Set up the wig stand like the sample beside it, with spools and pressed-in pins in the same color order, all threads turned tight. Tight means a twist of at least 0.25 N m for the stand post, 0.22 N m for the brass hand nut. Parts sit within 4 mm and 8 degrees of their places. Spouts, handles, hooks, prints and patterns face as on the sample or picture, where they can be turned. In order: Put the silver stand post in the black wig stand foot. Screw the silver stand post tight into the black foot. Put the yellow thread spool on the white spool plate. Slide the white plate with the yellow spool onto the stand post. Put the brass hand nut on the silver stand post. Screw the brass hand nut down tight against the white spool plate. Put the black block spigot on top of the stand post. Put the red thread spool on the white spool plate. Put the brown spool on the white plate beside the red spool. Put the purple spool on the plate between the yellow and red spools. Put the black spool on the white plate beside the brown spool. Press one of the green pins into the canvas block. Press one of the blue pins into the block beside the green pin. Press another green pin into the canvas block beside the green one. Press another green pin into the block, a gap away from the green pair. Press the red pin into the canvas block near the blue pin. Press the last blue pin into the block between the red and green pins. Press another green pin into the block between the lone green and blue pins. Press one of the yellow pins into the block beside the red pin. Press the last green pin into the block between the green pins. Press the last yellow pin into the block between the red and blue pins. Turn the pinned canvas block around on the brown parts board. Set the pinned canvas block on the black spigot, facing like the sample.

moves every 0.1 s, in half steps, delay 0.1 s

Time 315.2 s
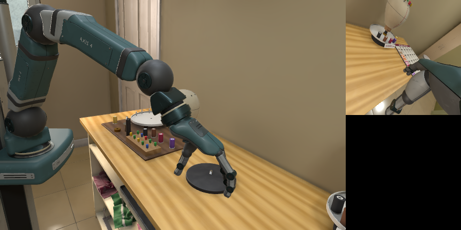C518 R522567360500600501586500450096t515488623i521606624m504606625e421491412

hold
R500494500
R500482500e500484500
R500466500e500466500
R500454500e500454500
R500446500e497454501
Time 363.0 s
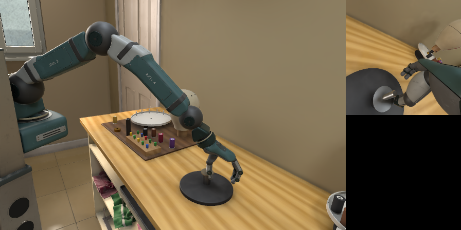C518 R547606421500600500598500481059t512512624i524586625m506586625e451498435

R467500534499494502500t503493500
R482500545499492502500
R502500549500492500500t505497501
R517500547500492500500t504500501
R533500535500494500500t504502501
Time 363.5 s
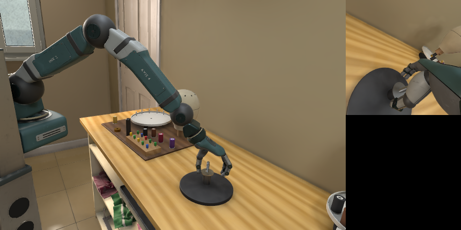C518 R542606430500600500599500487068t514503624i524586625m506586625e448493439

R543500522500496500500
R547500502t501504500
R545500483500502500500t499505500
R532500464500506500500t498505500
R519500453501508498500t496504500
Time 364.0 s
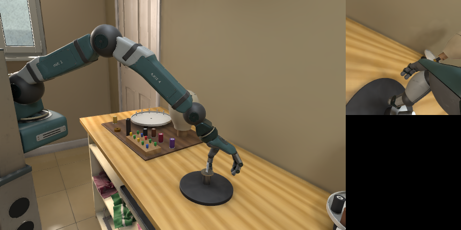C518 R552606432500600500599500489064t520506625i524586625m506586625e453500440

R496500451501508498500t494502500
R479502454500508500500t494499500
R463502465t494496500
R454502480500504500500t496494500
R450502499t498492499
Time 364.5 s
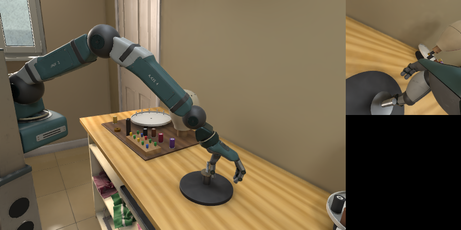C518 R549606421500600500598500482057t513513625i524586625m506586625e452500435

R453502517500498500500t501492499
R464500535499494502500
R478500543500492500500t504496500
R491500531t504498500
Rt504500501
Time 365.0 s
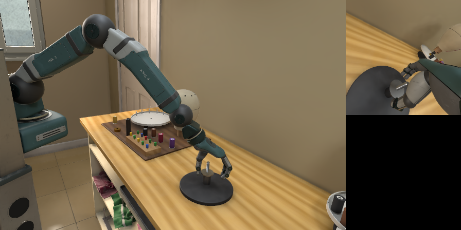C518 R541606428501600500599499485066t513505624i524586625m506586625e448493437

Rt502502500
Rt500503500
Rt500503500
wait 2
R511500518500496500500t500502500
R522500536500492500500t500503500
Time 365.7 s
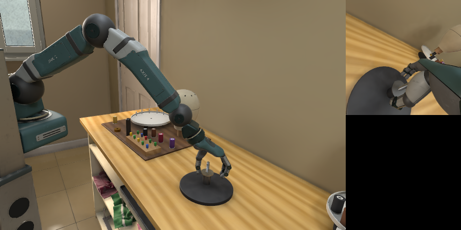C518 R540606428500600500599500485065t515506624i524586625m506586625e448493438

R535500536t500504501
R546498520500496500500
R549498498t500506501
R546498481500502500500
R532500464500506500500t497506500
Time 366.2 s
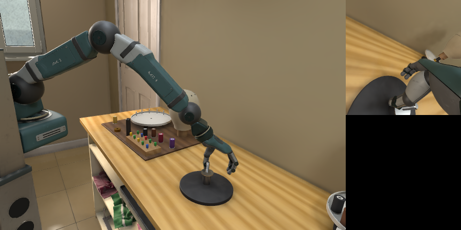C518 R549606434500600500599500490065t518506625i524586625m506586625e452498441

R519500453500508500500
R498500451500508500500t495500499
R481502452499508497500
R465500464498506499500t496496499
R454500480500504500500t497494500
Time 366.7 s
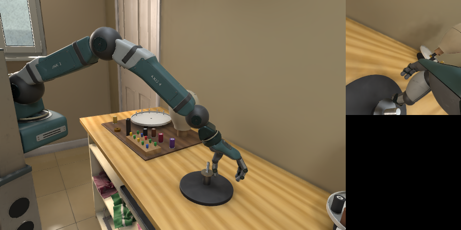C518 R552606423500600500599500483056t515514624i524586625m506586625e453501436

R451500502t499492500
R454500519500498500500t501493500
R466500536500494500500t503493500
R478500543500492500500t505494500
R482498532t505497500
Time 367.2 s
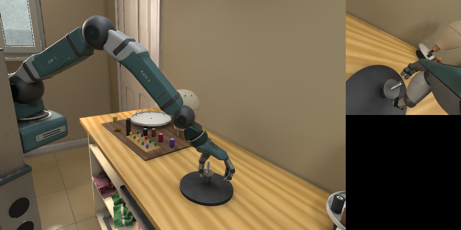C518 R542606424500600500599500483064t511507624i524586625m506586625e448494436

R481498515499496502500t503501500
R486498506491488501500t501503500
R492500504483476501500
R496500505477470499500
R496500505477468499500
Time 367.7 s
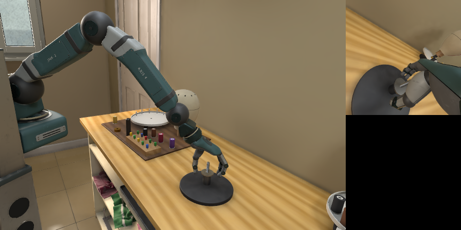C518 R538606429500600494600499494064t515506624i524586625m506586625e447491439

R496500505477468499500
R496500505477470499500
R496500505485482500500
hold
hold
